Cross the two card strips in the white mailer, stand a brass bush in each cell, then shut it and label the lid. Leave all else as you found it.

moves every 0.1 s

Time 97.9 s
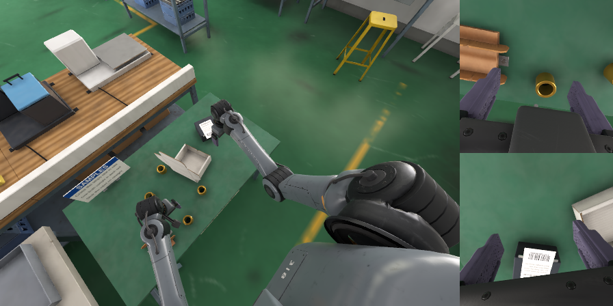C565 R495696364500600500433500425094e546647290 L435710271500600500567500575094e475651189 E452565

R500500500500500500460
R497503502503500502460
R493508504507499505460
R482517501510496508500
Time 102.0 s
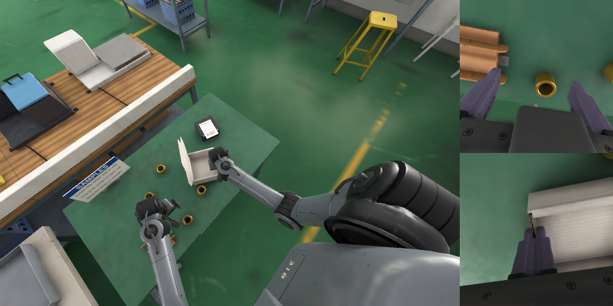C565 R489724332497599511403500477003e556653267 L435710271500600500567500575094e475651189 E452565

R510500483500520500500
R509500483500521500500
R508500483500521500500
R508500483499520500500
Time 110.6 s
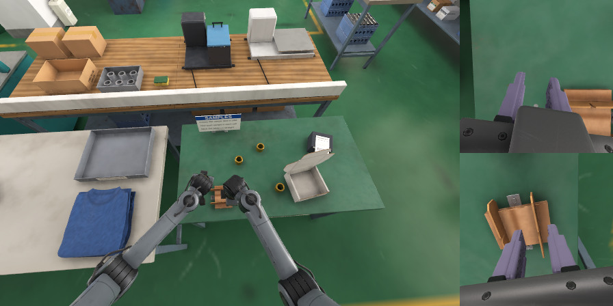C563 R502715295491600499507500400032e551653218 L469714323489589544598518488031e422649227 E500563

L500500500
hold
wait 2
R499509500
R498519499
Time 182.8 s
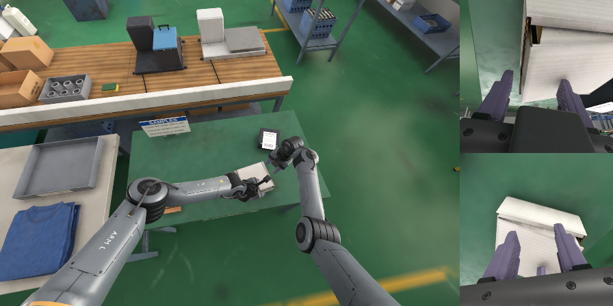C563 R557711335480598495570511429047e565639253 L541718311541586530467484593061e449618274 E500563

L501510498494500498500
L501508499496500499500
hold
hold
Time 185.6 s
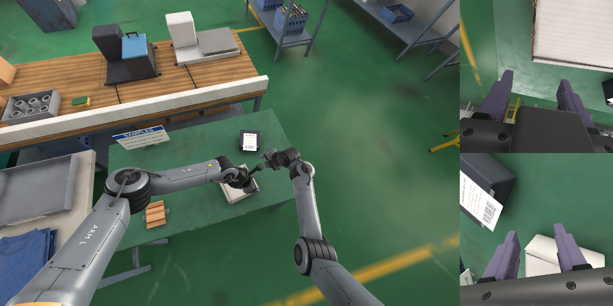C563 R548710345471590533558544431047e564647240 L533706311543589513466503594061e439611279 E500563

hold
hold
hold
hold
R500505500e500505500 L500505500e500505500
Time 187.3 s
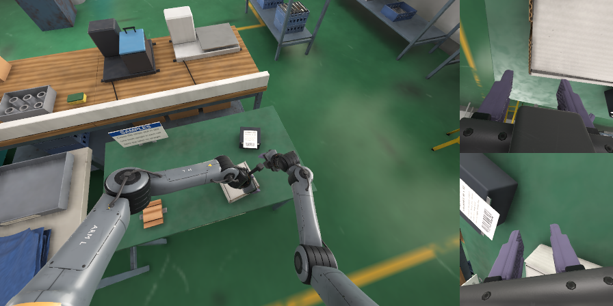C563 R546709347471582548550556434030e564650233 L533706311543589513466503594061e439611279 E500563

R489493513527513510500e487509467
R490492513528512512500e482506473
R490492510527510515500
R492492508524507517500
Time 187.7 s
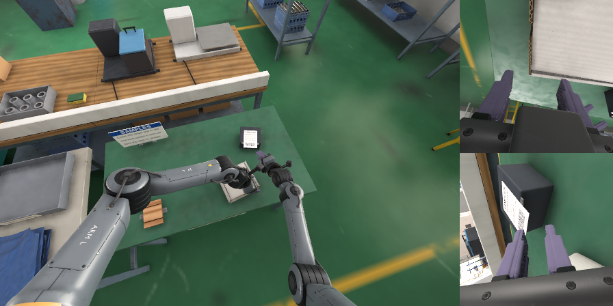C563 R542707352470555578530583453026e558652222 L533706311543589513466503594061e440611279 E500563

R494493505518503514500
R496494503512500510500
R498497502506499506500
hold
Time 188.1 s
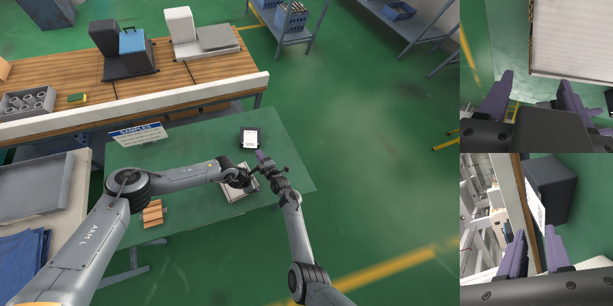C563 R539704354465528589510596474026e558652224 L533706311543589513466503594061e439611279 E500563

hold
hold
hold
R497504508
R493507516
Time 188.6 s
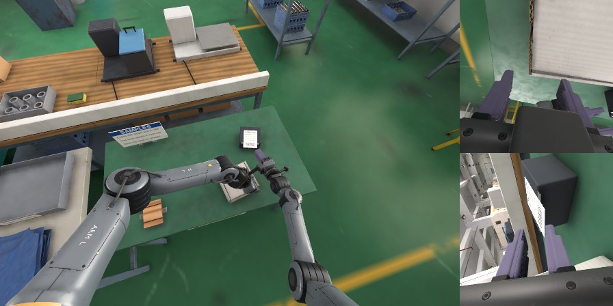C563 R539705355465528589510596474026e559652226 L533706311543589513466503594061e439611279 E500563

R491508522
R491510523
R491510521
R493508518499500500474
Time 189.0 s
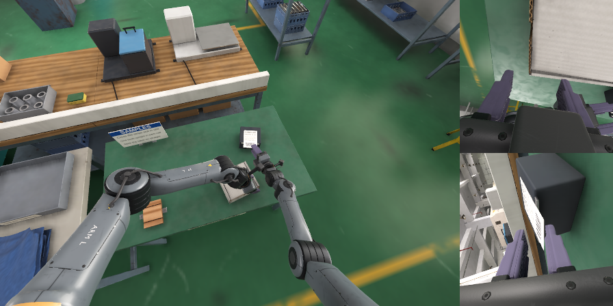C563 R535709365465528589510596474026e560647240 L533706311543589513466503594061e439611279 E500563

R496504510
hold
hold
R499501499
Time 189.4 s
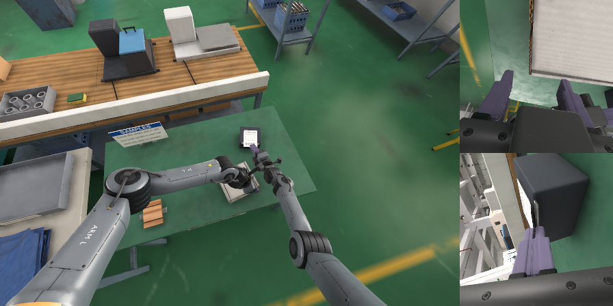C563 R534709367464528589510596474000e560644245 L533706311543589513466503594061e439611279 E500563

hold
R499502499 L499500500500500500460
R499498496 L498499501500501500460
R499491492 L496497503500502501460
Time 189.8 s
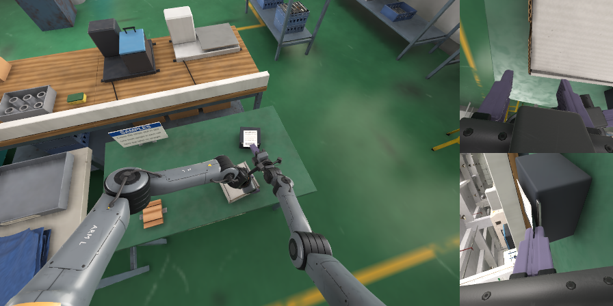C563 R534709367464528589510596474000e560645243 L533706312544589513466503594061e439610279 E500563

R499478490 L492494505499504502500
R500470487e487512466 L488491507499506502500
R498471478502497500500 L483488511499507503460
R494479467504492500500 L479487513498509505461
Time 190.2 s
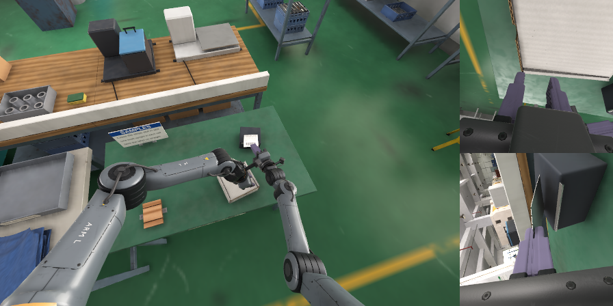C563 R533698360463528589511596474000e556651228 L527702315541591509474503596025e438606281 E500563

R492492455505486501500 L478486515498511505500
R488502446505482502500e521508469 L478485517498511506500
R484506441505481503500e520505470 L478487518499511507500
R481504440504481504500e519503472 L480490518499511507500
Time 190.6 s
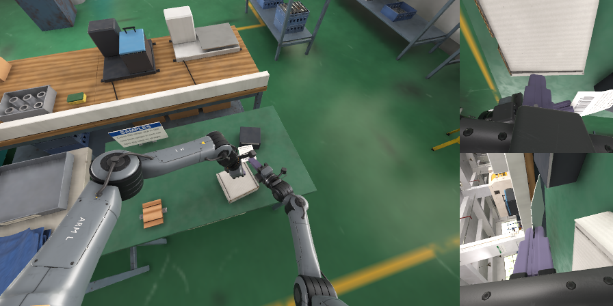C563 R528697338442521579514598484000e563654213 L517696322533594500490503599000e439597285 E500563

R480502442503482503500e517502474 L485494516500509507500
R481500448502484503500e514501477 L489498514501506507500
R485499460501488503500e510500485 L493500510501504505500
R491500475500492502500 L496500507500503503500
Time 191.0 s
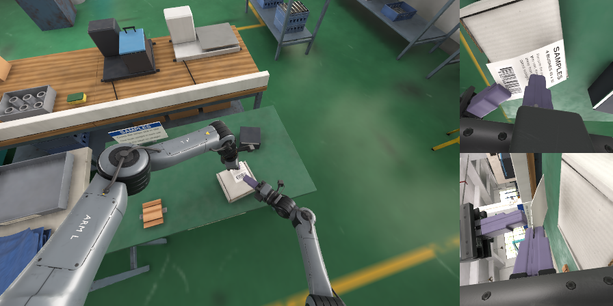C563 R520697315425516565513599490000e568655203 L512694328525597497500503600000e446593286 E500563

R495500489
hold
hold
hold
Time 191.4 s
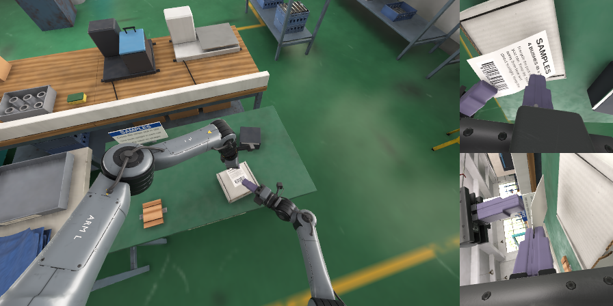C563 R519697312423516562512599490000e569654202 L512695329523597497502503600000e447592286 E500563

R500508499 L500506500
R500517498 L500514500
R501521497 L500520499
R502521498 L500522499
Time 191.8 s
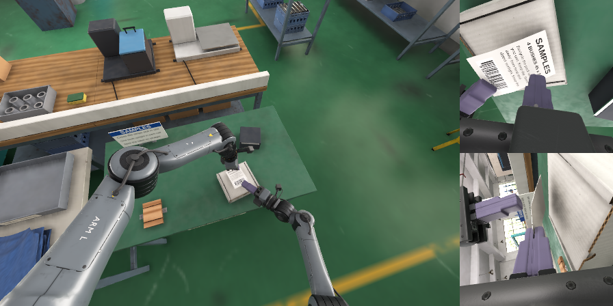C563 R519703312423516562512599490000e570654204 L512700329523597497501503600000e450596285 E500563

R501519498 L500520499
R500515497 L499516500
R500508498 L500514500
R501503500 L500514500
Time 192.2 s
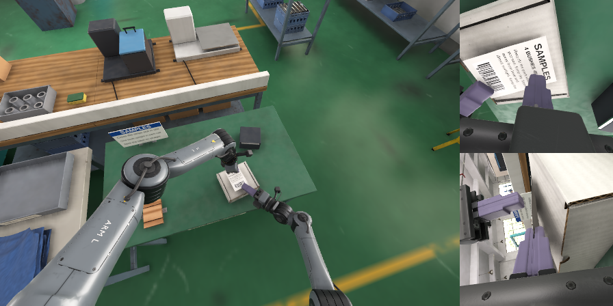C563 R519709311423516562512599490000e571654207 L511708329523597497501503600000e454600283 E500563

L500514500
L500514500
L500511500
R500500499500500500512 L500507500
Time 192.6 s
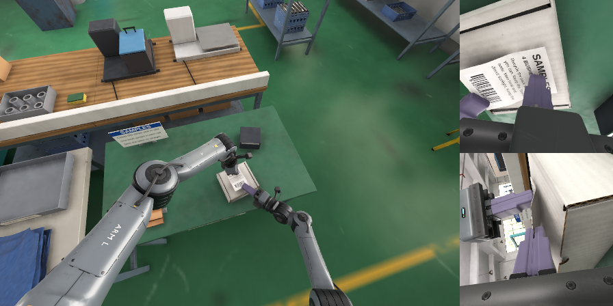C563 R519709311423516562512599490000e571654207 L512713329523597497502503600000e458604280 E500563

R500500499
hold
hold
hold
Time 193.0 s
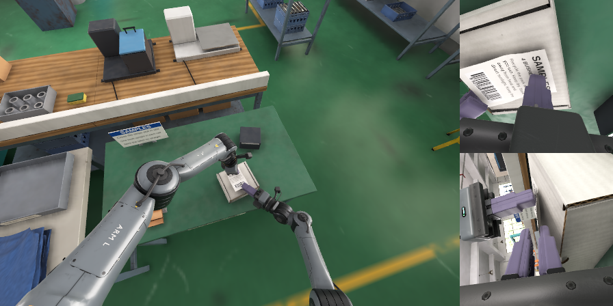C563 R519709311423516562512599490012e571654207 L511713329523597496502503600000e459604280 E500563

hold
R504500491
R510498482
R519491474e505499473 L500505499
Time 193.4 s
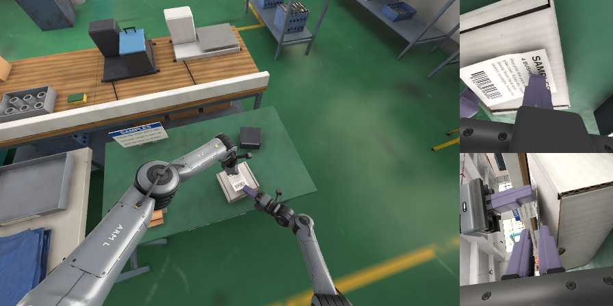C563 R521709307423516562512599490012e572654203 L511713329523597496501503600000e459604280 E500563

R523484474500500500540 L500504499
R516488482501500500540 L501500497
R507495494501501500540 L502497495
R500498500501501500540 L504498491
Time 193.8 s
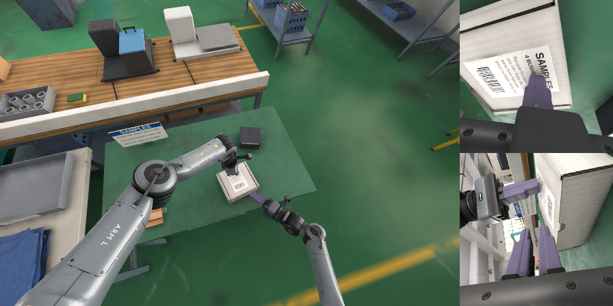C563 R528704299423516562513599490012e574653194 L512713328523597497502503600000e457604281 E500563

R499500500500500500540 L505501490
R500500500500500500540 L505504491
L502506496
L500505499500500500500
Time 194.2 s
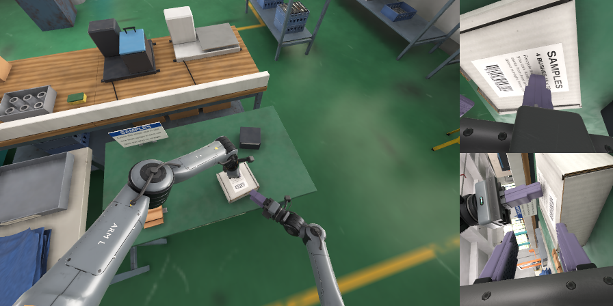C563 R528704300424516563513599491052e574653193 L513713325523597497501503600000e455604281 E500563

L500504499
L501500497
L502497495
L505498490
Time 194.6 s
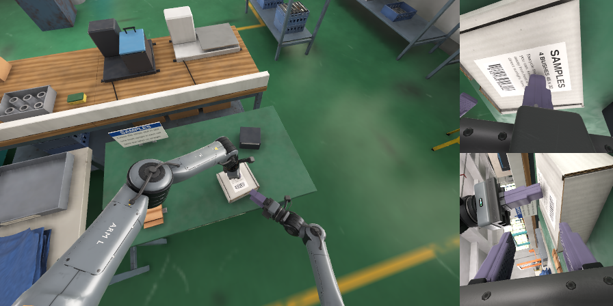C563 R528704300424516563513599491060e574653193 L514713324523597497501503600000e454603281 E500563

L506501489
L504505492
L501506497
L500505499
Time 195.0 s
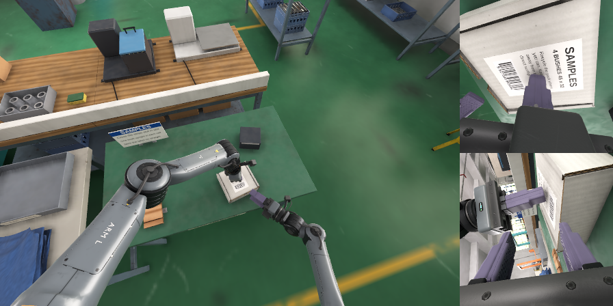C563 R528704300424516563513599491060e574653193 L516713321523597497501503600000e453604281 E500563

L500504499
L501500498
L502496495
L504498490
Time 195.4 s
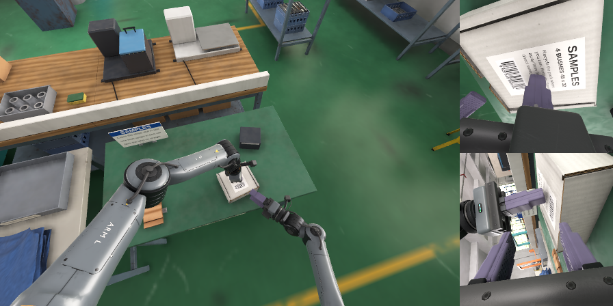C563 R528704300424516563513599491060e574653193 L516713320523597497501503600000e452604282 E500563

L505502489
L504505491
L502506497
L501505499
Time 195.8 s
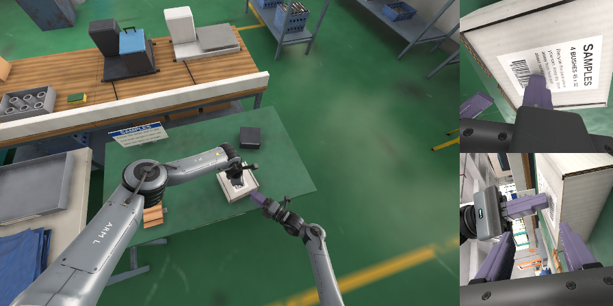C563 R528704300424516563513599491060e574653193 L517714317523597497501503600000e452604281 E500563

L501504499
L502500497
L503496495
L505498490
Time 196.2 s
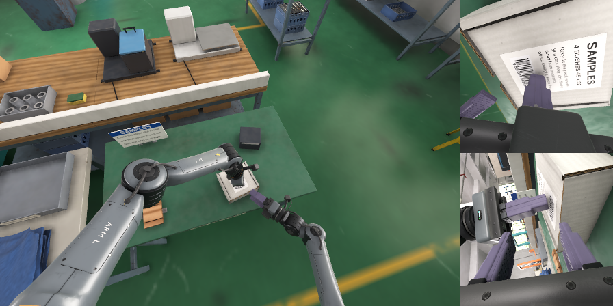C563 R528704300424516563513599491060e574653193 L518713316523597497501503600000e451604282 E500563

L505502489
L504505491
L502506497
hold
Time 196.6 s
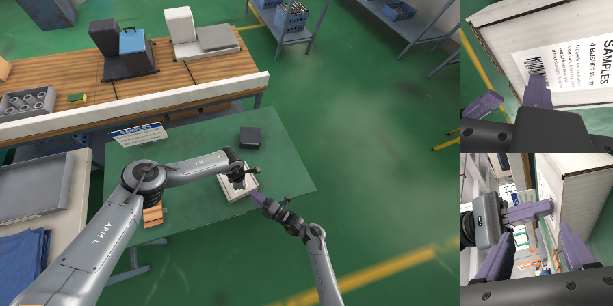C563 R528704300424516563513599491060e574653193 L520714312523597497501503600000e451605281 E500563

L501504499
L501500498
L503496495
L505498490
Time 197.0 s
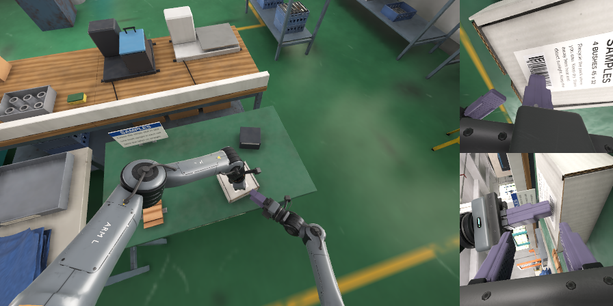C563 R528704300424516563513599491060e574653193 L520713311523597497501503600000e450604282 E500563

L505502489
L504505493
L502506497
L500505499
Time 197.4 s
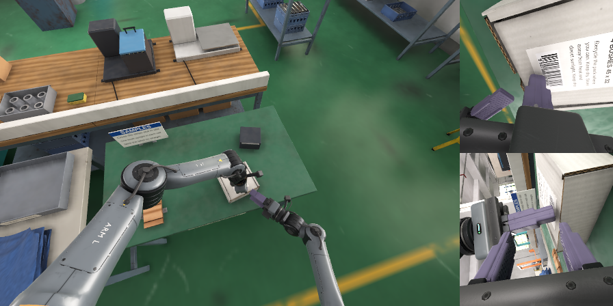C563 R528704299424516563513599491060e574653193 L522714308523597497501503600000e451605281 E500563

hold
hold
hold
L500496499
L500485499500500500540
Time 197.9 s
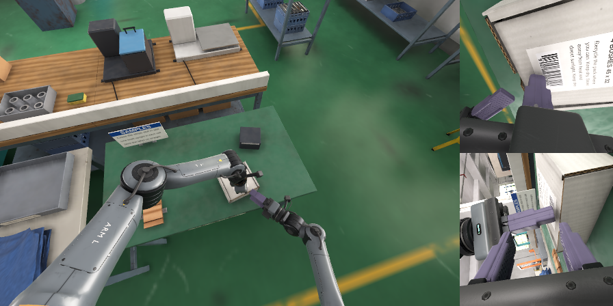C563 R528704300424516563513599491060e574653193 L521713308523597497501503600000e450605281 E500563

L500471502500500500540
L499461505500500500540
L497452507500500500540
L495450509500500500540
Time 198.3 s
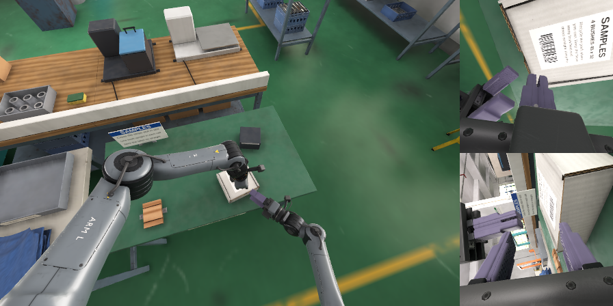C563 R528704299424516563513599491060e574653193 L521697309523597497501502600010e444595285 E500563

L496460508500500500540
L498474505499500500535
L499487502
hold
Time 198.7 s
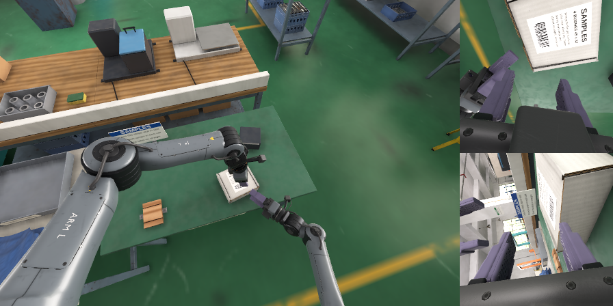C563 R528704299424516563513599491060e574653193 L520684312523597497501503600059e441588287 E500563

hold
hold
R505493496
R511484491
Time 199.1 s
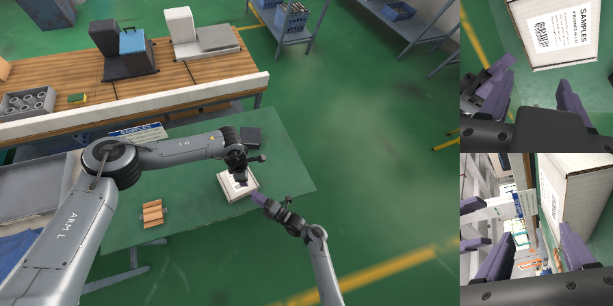C563 R529702298424516563513599491060e574653192 L520684312523597497501503600059e441588287 E500563

R520474484
R525467480
R521471483e506494477
R513480488
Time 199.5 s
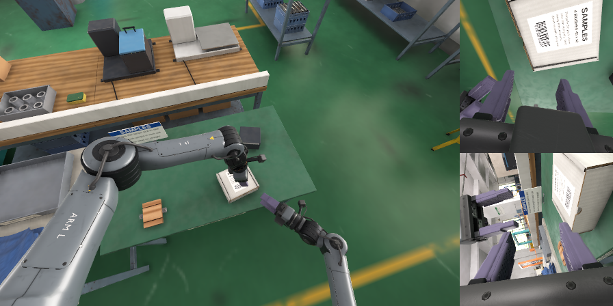C563 R538689291424516563513599490060e577650181 L520684312523597497501503600059e441588288 E500563

R506490495
hold
hold
hold
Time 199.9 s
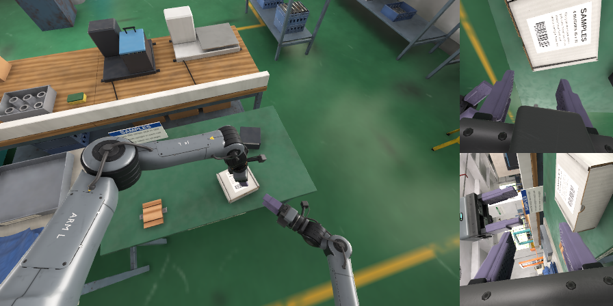C563 R539688290424516563513599491060e578650179 L520684312523597497501503600059e441588287 E500563

hold
hold
hold
hold
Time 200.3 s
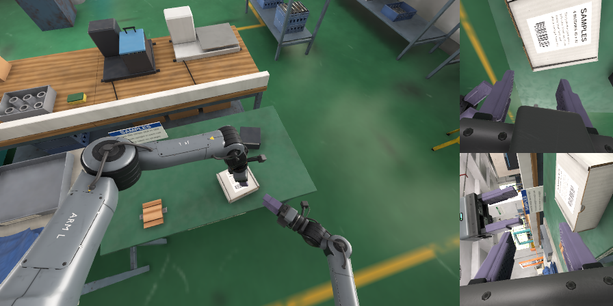C563 R539688290424516563513599491060e578650179 L520684312523597497501503600059e441588288 E500563

hold
hold
hold
hold
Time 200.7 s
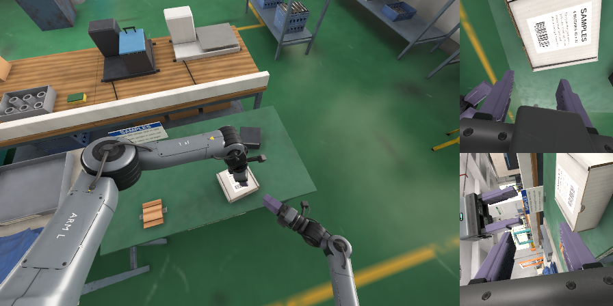C563 R539688290424516563513599491060e578650179 L520684312523597497501503600059e441588287 E500563

done
